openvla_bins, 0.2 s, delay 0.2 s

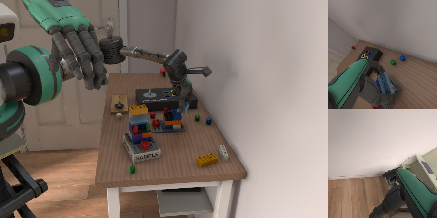R -154 -64 480, -4 90 42, 85 25 -46, 96, tips 15 -12 123, 21 106 124, 4 106 125, -13 107 122, -28 104 102. L 77 -13 1041, -3 91 42, -31 39 -86, 57, tips 15 -9 125, 24 -81 126, 7 -81 125, -10 -43 56, -22 -42 50. Base. Camera 537, 4 -90 -43

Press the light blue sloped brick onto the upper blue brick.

128 128 128 128 128 128 255 128 128 128 128 128 128 128 128 128 128 128 128 128 128 128 122 124 134 129 102 117 112 128 128 128 128 128 128 128 128 128 128 128 128 128 128 128 128 128 128
